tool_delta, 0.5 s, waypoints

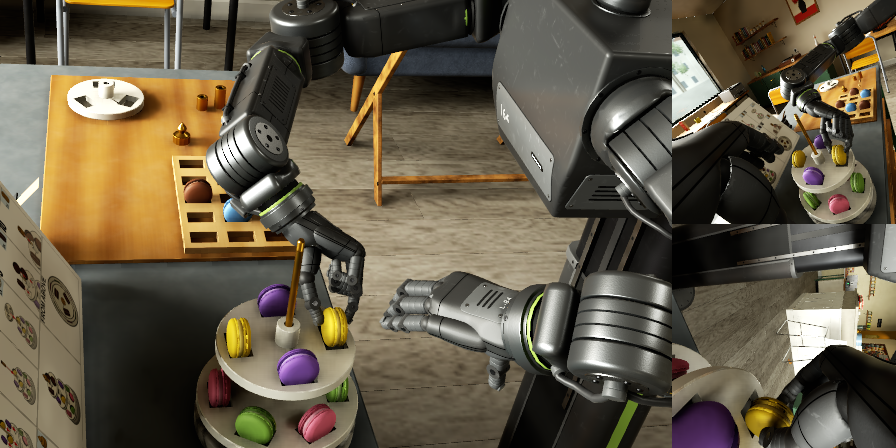R 93 651 762, 14 75 -64, 97 2 24, 11, tips 13 21 105, 13 54 106, 6 37 56, -9 35 50, -18 35 45. L 174 506 574, -4 93 36, 78 25 -57, 81, tips 13 10 103, 18 -89 104, 3 -90 105, -11 -90 102, -24 -88 86. Base. Camera 804, 8 57 82, 99 -14 0

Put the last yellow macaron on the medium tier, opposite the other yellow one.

R505500506500500500489t500506499i501495499m500500503r500500501l501499502 L500500500 B500500500
